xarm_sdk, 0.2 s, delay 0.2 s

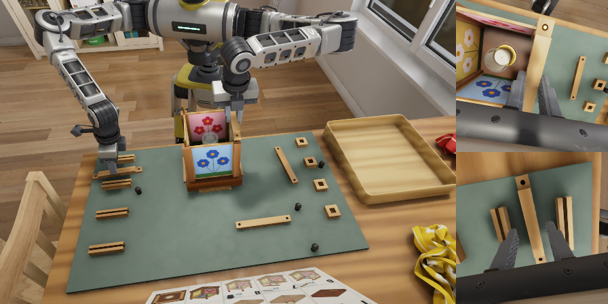R 505 -158 63, 7 -16 -98, -91 -42 0, 42. L 385 208 234, -17 -6 -98, -36 93 0, 19. Base. Camera 942 319 732, -64 -15 -75, -22 98 0
right.set_servo_cartesian([504.6, -157.5, 62.7, 179.8, -10.1, -65.3])
right.set_gripper_position(324)
left.set_servo_cartesian([385.4, 208.2, 234.0, -180.0, -10.2, -159.2])
left.set_gripper_position(147)
base.move(0.0, 0.0, 0.0)

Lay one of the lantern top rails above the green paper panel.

left.set_servo_cartesian([385.3, 208.5, 223.8, -179.9, -10.2, -159.1])
left.set_gripper_position(0)
